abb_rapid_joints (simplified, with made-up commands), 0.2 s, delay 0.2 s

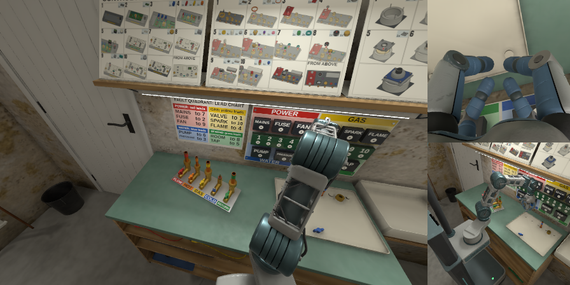R joints -15 41 23 90 -1 67 -50, 592 -131 149, 0 1 -100, 90 43 0, 27, tips 0 -23 158, 23 0 157, 0 23 157, -23 0 157. Torso joints 549. Base. Camera 25 180 734, 78 15 -61, 19 -98 0
MoveAbsJ [-15.4,40.8,22.7,90.1,-0.6,67.4,-50.0], v10, fine, tool0;
g_MoveTo 26.7;
Set_thumb [0.0,-23.1,157.6];
Set_index [22.8,0.0,157.2];
Set_middle [0.0,22.7,157.2];
Set_ring [-22.6,0.0,157.3];
Set_torso [549.0];
Set_base [0.0,0.0,0.0];

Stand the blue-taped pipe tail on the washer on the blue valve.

MoveAbsJ [-6.6,40.6,32.7,77.3,-0.4,70.0,-58.7], v300, fine, tool0;
g_MoveTo 27.3;
Set_thumb [0.0,-23.3,157.7];
Set_index [23.5,0.0,157.0];
Set_middle [0.0,23.1,157.4];
Set_ring [-23.4,0.0,157.1];
